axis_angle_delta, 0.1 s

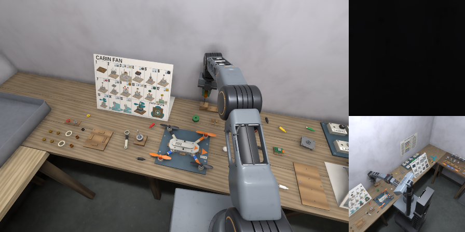R 672 102 129, 0 0 -100, -9 -100 0, 17. Base. Head 8 52. Camera 14 177 748, 61 9 -79, 14 -99 0

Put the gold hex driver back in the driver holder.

position: 0.0 0.1 -0.2; gripper: 0.0
base: 0.0 0.0 0.0
